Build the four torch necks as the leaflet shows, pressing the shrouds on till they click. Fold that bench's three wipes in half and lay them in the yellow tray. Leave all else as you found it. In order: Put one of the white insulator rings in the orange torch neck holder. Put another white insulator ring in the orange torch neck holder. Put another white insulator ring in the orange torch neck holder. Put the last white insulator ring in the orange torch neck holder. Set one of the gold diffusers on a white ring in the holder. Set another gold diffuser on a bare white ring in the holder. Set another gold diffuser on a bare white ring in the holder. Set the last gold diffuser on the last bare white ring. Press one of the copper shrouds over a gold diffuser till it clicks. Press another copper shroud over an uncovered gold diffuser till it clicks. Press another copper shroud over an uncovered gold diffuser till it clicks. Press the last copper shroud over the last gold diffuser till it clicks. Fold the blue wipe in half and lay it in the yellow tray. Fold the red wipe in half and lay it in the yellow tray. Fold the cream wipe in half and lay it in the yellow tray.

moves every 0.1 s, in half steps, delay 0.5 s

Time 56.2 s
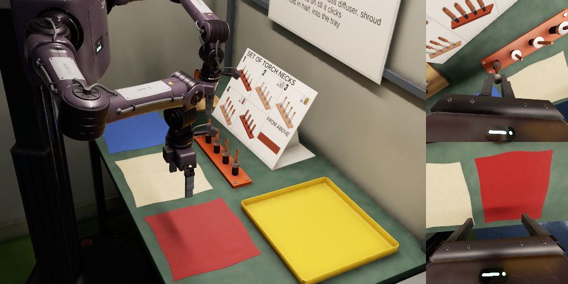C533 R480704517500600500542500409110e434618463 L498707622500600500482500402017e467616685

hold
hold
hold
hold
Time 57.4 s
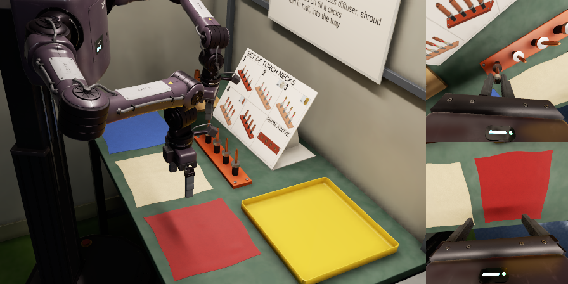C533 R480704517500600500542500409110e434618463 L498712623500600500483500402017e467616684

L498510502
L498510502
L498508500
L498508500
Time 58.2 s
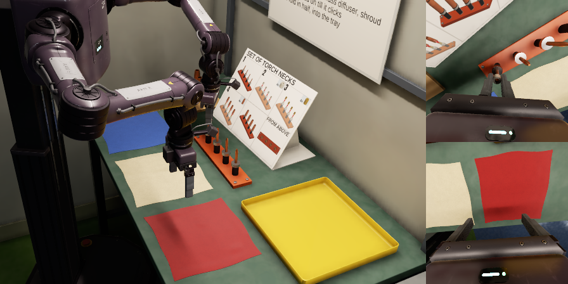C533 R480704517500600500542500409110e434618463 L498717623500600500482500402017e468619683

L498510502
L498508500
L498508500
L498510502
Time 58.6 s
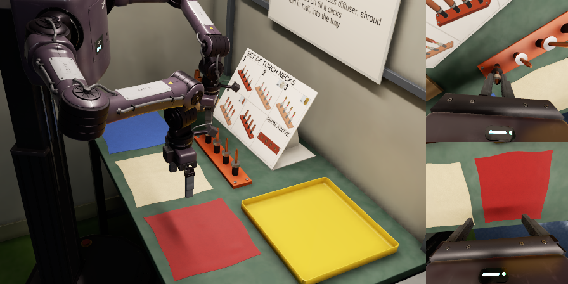C533 R480704517500600500542500409110e434618463 L498719622500600500483500402017e468620683

L498510502
L498510502
L498510502
L498508500
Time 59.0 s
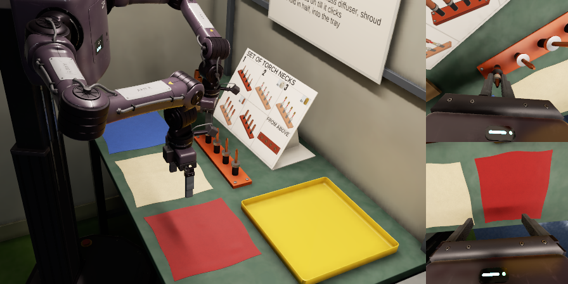C533 R480704517500600500542500409110e434618463 L498722623500600500482500402017e468621682

L498504500
hold
hold
L498498502502500500511
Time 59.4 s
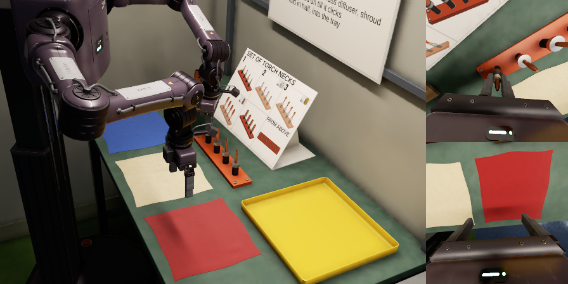C533 R480704517500600500542500409110e434618463 L498724623500600500483500402017e468622682

hold
hold
hold
hold
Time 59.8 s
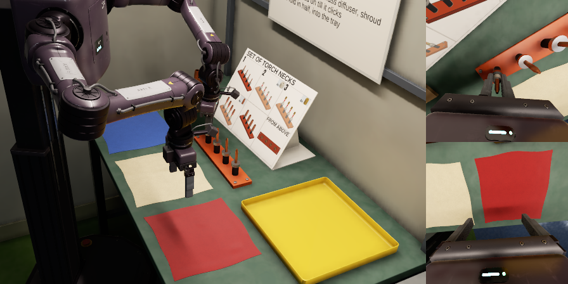C533 R480704517500600500542500409110e434618463 L498726623500600500482500402017e468623681

hold
hold
L498490500
L498476500
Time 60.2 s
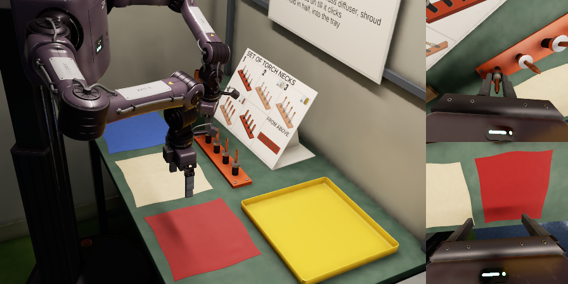C533 R480704517500600500542500409110e434618463 L498725623500600501482501402028e468623681

L498456502
L498438502e498470512
L497424504e498460512
L494424513500500500500e493454517
L485448536e483454527
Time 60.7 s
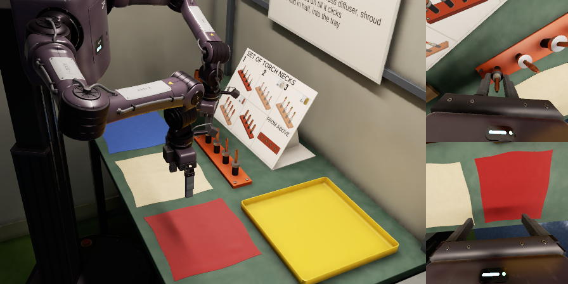C533 R480704517500600500542500409110e434618463 L498724622500600501482501402028e468623681

L479474561
L474492577
L470502586
L470504588
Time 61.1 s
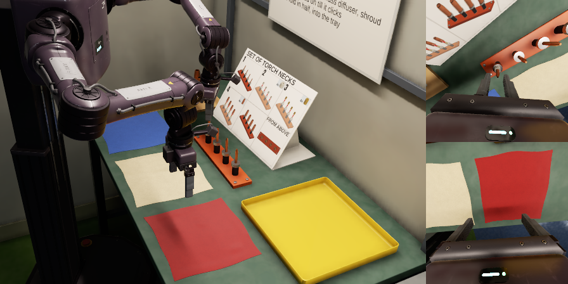C533 R480704517500600500542500409110e434618463 L498710623500600500482500402028e467616684

L472502588
L472502586
L475504585
L478506588
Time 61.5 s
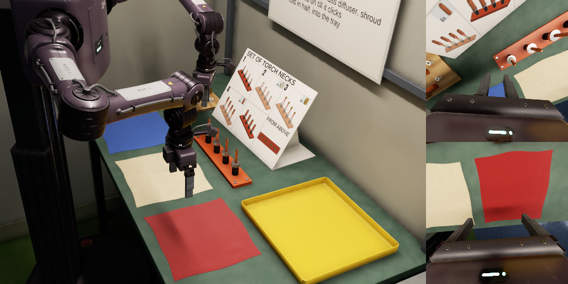C533 R480704517500600500542500409110e434618463 L494705637500600500482500402028e459610694

L484506589
L488506589
L488506589
L488508589
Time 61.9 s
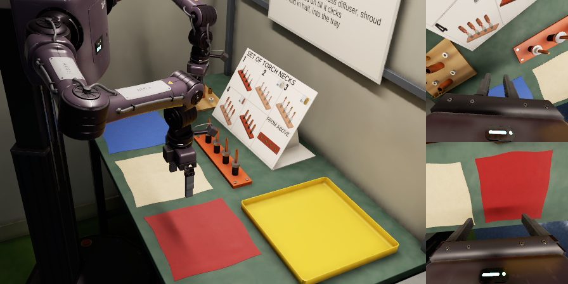C533 R480704517500600500542500409110e434618463 L487706659500600500482500402028e439610708

L490508588
L491512582
L491524570
L494548544
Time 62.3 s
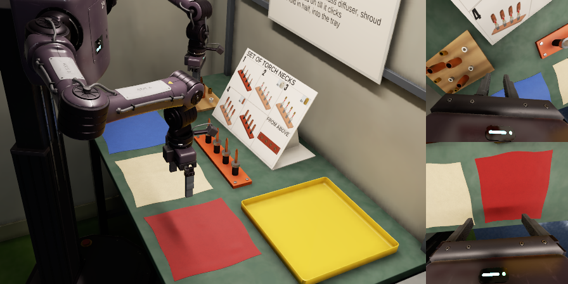C533 R480704517500600500542500409110e434618463 L485707677500600500482500402028e428611712

L497570518
L497574504
L498564500
L498544498
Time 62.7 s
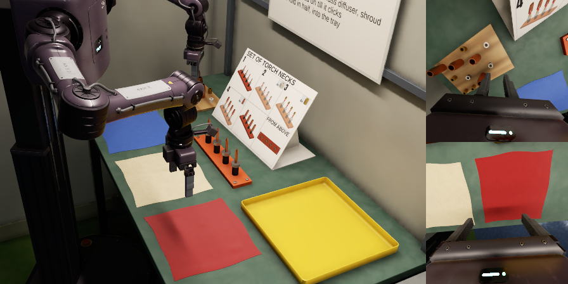C533 R480704517500600500542500409110e434618463 L483710696500600500482500402028e419611714

L498528498
L496522497e521500496
L496522497
L500518498
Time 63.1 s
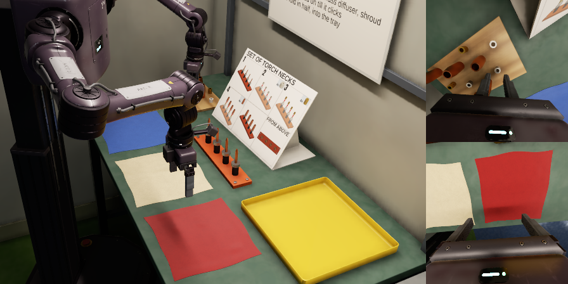C533 R480704517500600500542500409110e434618463 L483725700499600500482500402028e422613714

L496518499
L498514500
L498512500
L498508498
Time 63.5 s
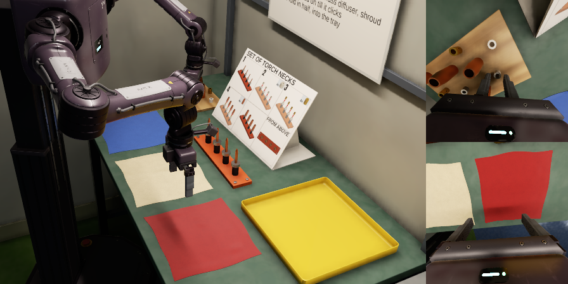C533 R480703517500600500542500409110e434618463 L483733700500600501482500402028e428614712

L498502498
L498500500
hold
hold
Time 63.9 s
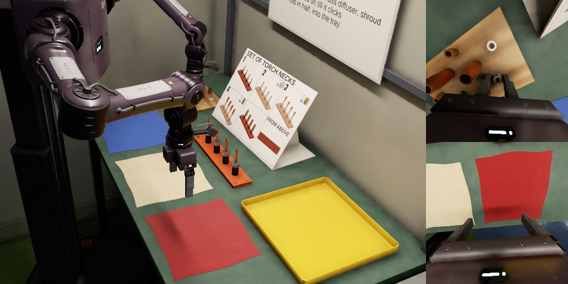C533 R480704517500600500542500409110e434618463 L483737700500600501482501402028e429615712

L498498498500500500497
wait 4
L498498500500500498497
hold
hold
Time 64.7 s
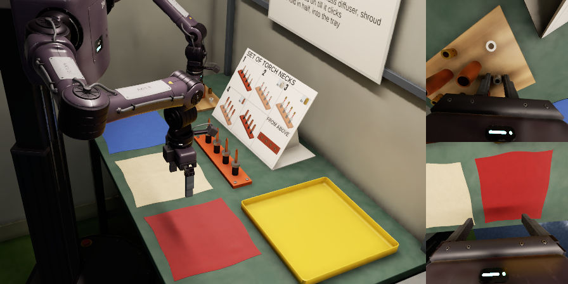C533 R480704517500600500542500409110e434618463 L483738700500600500482500402028e430616711

L496498499500500500497
hold
L498498498
L498498498500500500497
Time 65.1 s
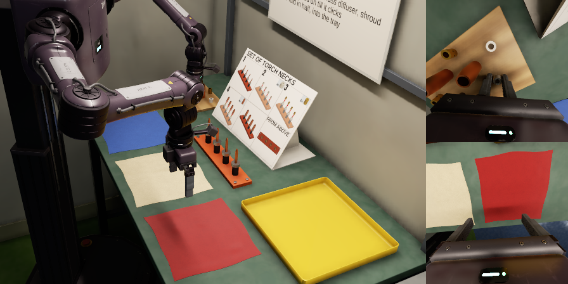C533 R480704517500600500542500409110e434618463 L483738700500600500482500402022e430616711

hold
L498498500500500500497
hold
hold
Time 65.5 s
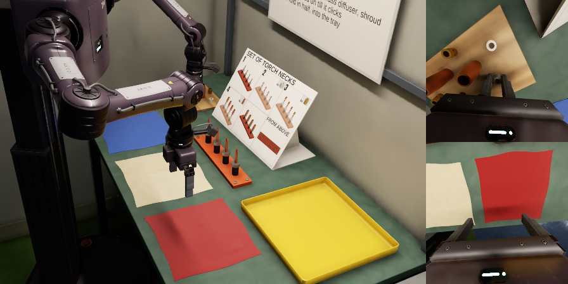C533 R480704517500600500542500409110e434618463 L482738700500600500482500402019e430616711

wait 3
L498488498
L498474498
L498454498
L498436500
L498422498
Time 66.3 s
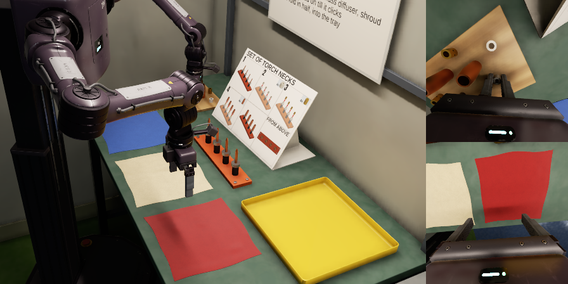C533 R480704517500600500542500409110e434618463 L483738700500600500482500402017e430616711

L499416494
L501426474
L503444452
L507462430
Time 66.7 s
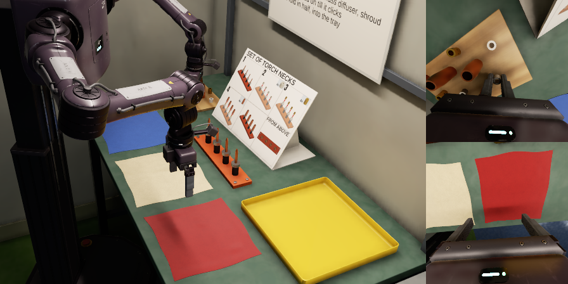C533 R480704517500600500542500409110e434618463 L483732700500600500482500402017e427614712

L509474414
L508478410
L506478410
L506478410e558494484
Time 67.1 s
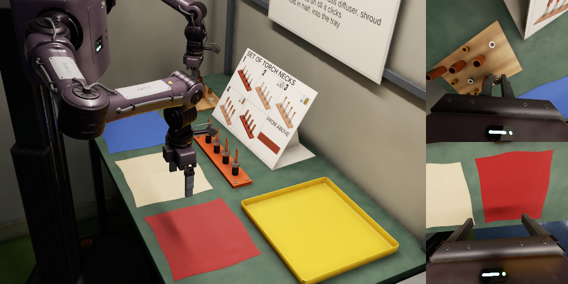C533 R480703517500600500542500409110e434618463 L483715698501600500482500402017e419611714

L508478412e565492479
L510482412e568492474
L514486411
L522492412
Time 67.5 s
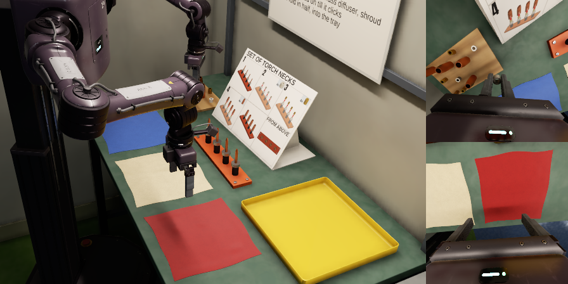C533 R480704517500600500542500409110e434618463 L485709681500600501482501402017e425611713

L526500413
L530502414
L529502416
L529502416e569498435
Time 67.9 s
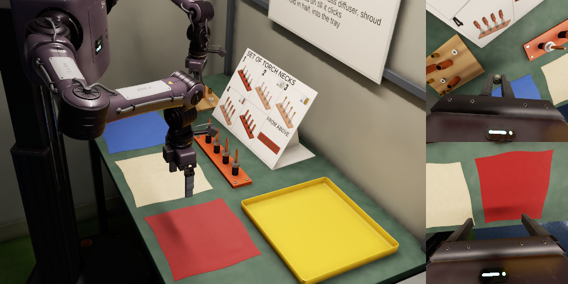C533 R480704517500600500542500409110e434618463 L487704661500600501482501402017e437610709

L529502416
L530500414
L527502416
L524502425
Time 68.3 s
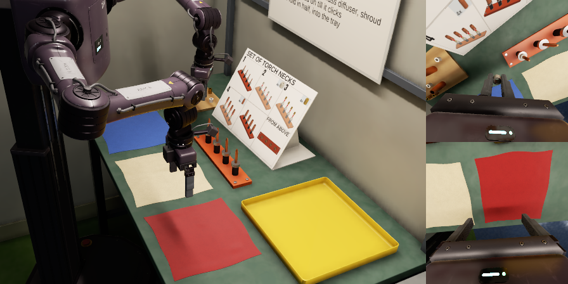C533 R480704517500600500542500409110e434618463 L493704641500600501482501402017e454611698

L522500437
L514500456
L507500475
L502498490
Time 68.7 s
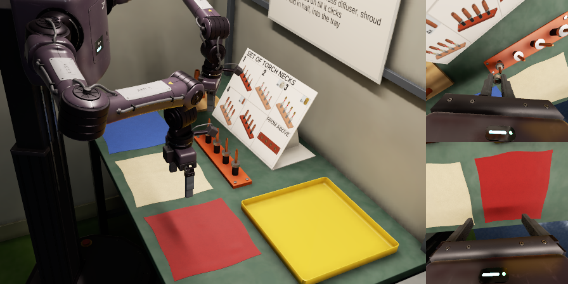C533 R480704517500600500542500409110e434618463 L500705622500600500483500402017e468611683

L500498500
hold
hold
hold
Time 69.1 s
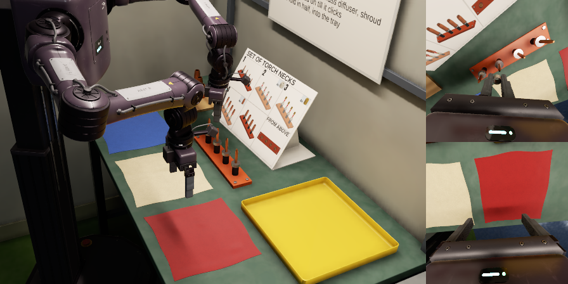C533 R480704517500600500542500409110e434618463 L505705608500600501483501402017e475613670

hold
hold
hold
L497500504
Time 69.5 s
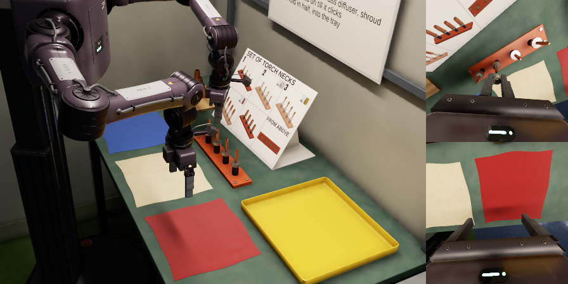C533 R480704517500600500542500409110e434618463 L506705606500600500482500402017e476613669

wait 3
L499506504
L499514504
L499518504
L498518502e504504491
L498516502
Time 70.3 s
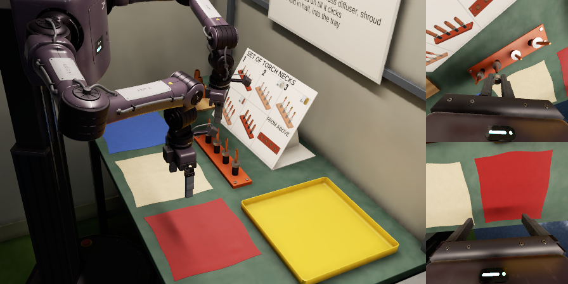C533 R480704517500600500542500409110e434618463 L506706607500600500482500402017e476613669

L498510500498500500500
hold
hold
hold
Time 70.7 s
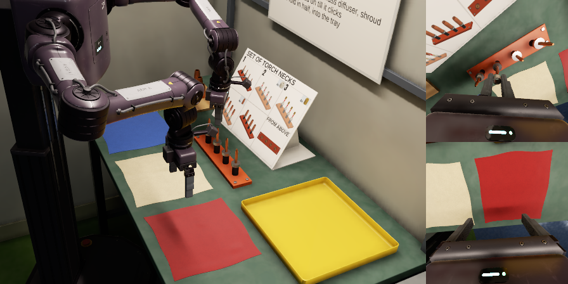C533 R480704517500600500542500409110e434618463 L506708607500600500482500402017e476614669

L498502502
L498506502
L498508502
L500508502
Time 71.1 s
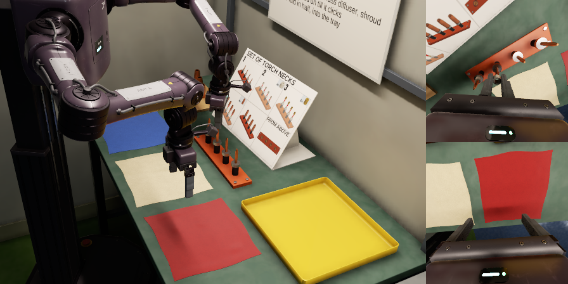C533 R480704517500600500542500409110e434618463 L506711607500600500482500402017e476615669

L498510502
L498510502502500500500
L497510504
L497510504
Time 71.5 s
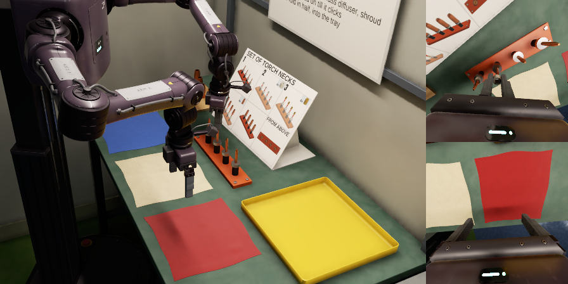C533 R480704517500600500542500409110e434618463 L506712607500600500482500402017e476615669

L498510502
L498510502
L498510502
L498510502
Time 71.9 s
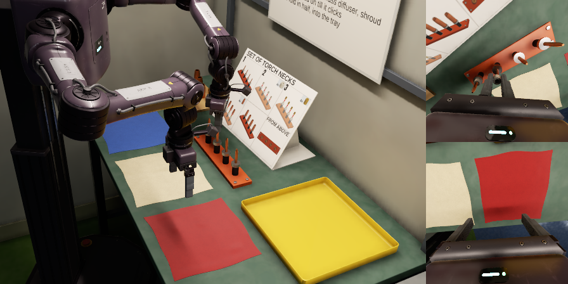C533 R480704517500600500542500409110e434618463 L506714607500600500482500402017e476617668

L498508502
L498508502
L498510502
L498510502
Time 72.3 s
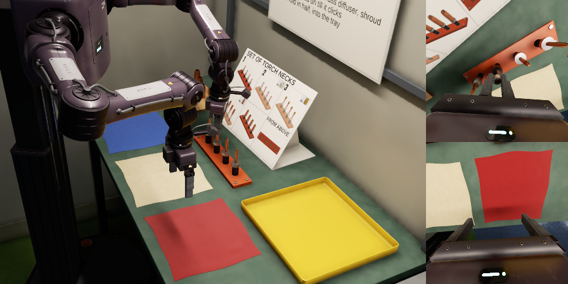C533 R480704517500600500542500409110e434618463 L506717607500600500482500402017e476618667

L498510502
L498510502
L500508502
L500508502
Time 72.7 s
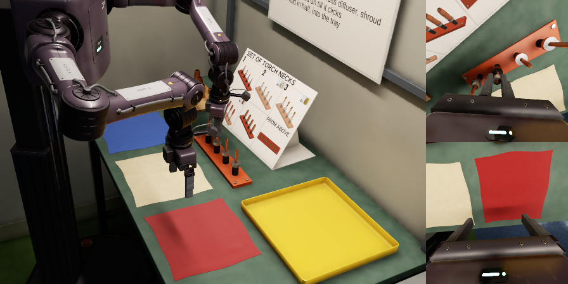C533 R480704517500600500542500409110e434618463 L506719607500600500482500402017e476619667

L497510504
L497510504
L498510502
L498510502
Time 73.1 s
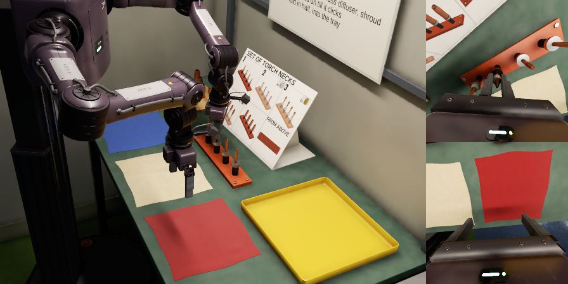C533 R480704517500600500542500409110e434618463 L506722607500600501482501402017e476621666

L498508502
hold
hold
hold
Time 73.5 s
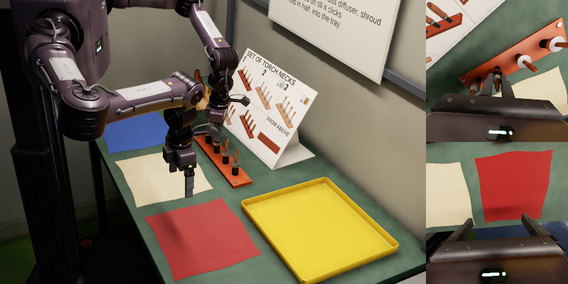C533 R480704517500600500542500409110e434618463 L506724607500600500482500402017e476622666

L498498502498500500511
hold
hold
hold
hold
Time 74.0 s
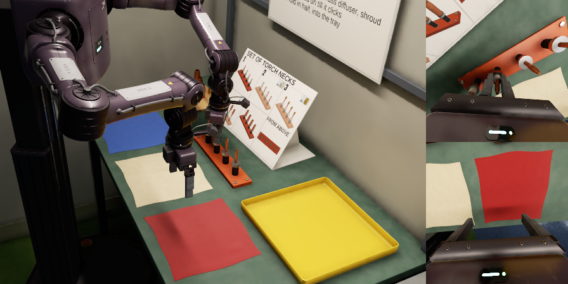C533 R480704517500600500542500409110e434618463 L506726607500600501482501402017e476623665

hold
L498494502
L498484502
L500466502e504478499
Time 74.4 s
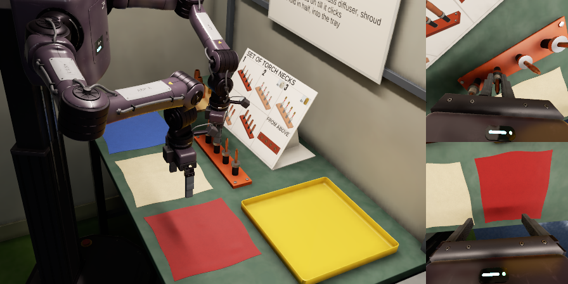C533 R480704517500600500542500409110e434618463 L506725607500600500482500402028e476623666

L498446502
L497430506
L495422507
L490432523
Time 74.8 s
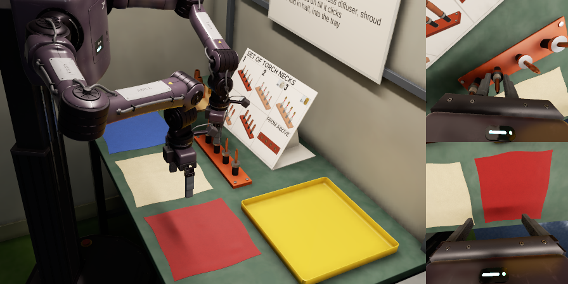C533 R480704517500600500542500409110e434618463 L506725607500600500482500402028e476623666

L481460549
L473484572
L469498584e462490564
L466502587
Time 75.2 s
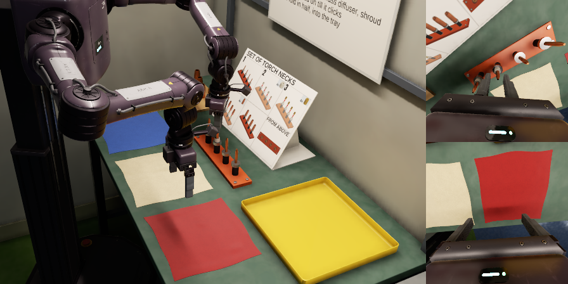C533 R480704517500600500542500409110e434618463 L506710608500600500482500402028e475615670

L466502587
L466502585
L467504583
L466504585
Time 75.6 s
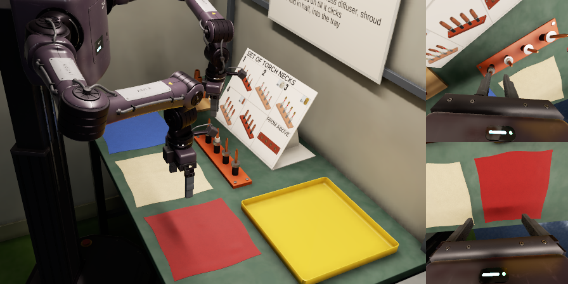C533 R480704517500600500542500409110e434618463 L502704619500600500482500402028e471612679

L466502585
L470502586e433492543
L478504586
L495504584
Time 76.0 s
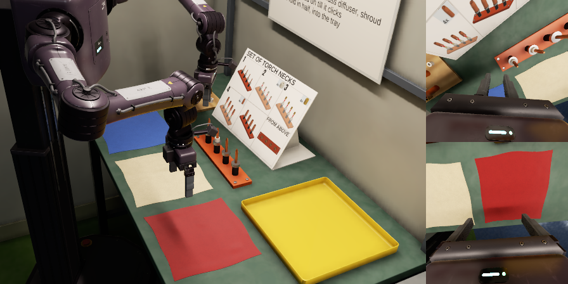C533 R480704517500600500542500409110e434619462 L495705638500600500482500402028e458611695

L511506583
L525506584
L529506585
L527506584
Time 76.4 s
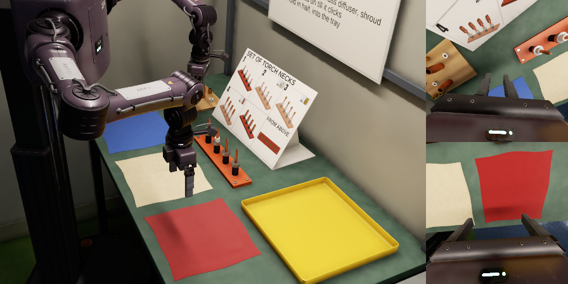C533 R480703517500600500542500409110e434618463 L488706658500600499482499402028e442610706

L525508586
L524510582
L523516573
L521534555
